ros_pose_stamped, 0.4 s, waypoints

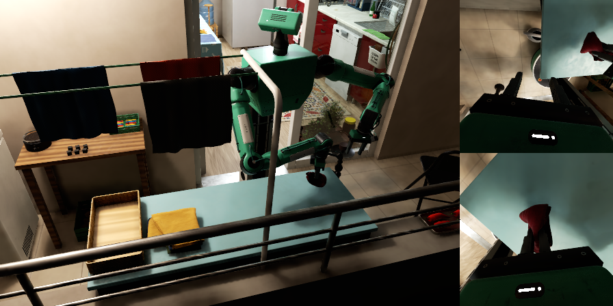R 387 81 884, 0 -1 -100, 83 -56 0, 11. L 386 300 971, -6 -16 -99, -33 -93 17, 59. Base. Camera 1483 -902 2013, -75 33 -58, 40 91 1
right_pose: {position: {x: 0.3867, y: 0.0809, z: 0.8839}, orientation: {x: 0.882, y: 0.470, z: -0.002, w: 0.003}}
right_gripper: {position: 0.0105}
left_pose: {position: {x: 0.3861, y: 0.2998, z: 0.9710}, orientation: {x: 0.982, y: -0.169, z: -0.018, w: 0.083}}
left_gripper: {position: 0.0592}
base: {forward: 0.0000, left: 0.0000, turn_left: 0.000}

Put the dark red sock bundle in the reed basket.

right_pose: {position: {x: 0.3968, y: 0.0340, z: 0.9429}, orientation: {x: 0.863, y: 0.505, z: -0.003, w: 0.004}}
right_gripper: {position: 0.0051}
left_pose: {position: {x: 0.3861, y: 0.2999, z: 0.9708}, orientation: {x: 0.982, y: -0.169, z: -0.018, w: 0.083}}
base: {forward: 0.0000, left: -0.0012, turn_left: 0.000}
